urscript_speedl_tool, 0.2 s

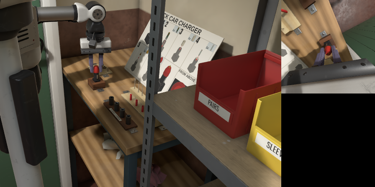R -149 520 1095, -1 100 -1, -97 -1 -24, 23. Base. Camera 1447, 2 49 87, 100 -5 0

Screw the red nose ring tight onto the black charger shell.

speedl(in_tool([0.000, 0.000, 0.000, -0.01, -0.04, 1.93]), a=5)
rq_move(214)
set_base([0.000, 0.000, 0.00])
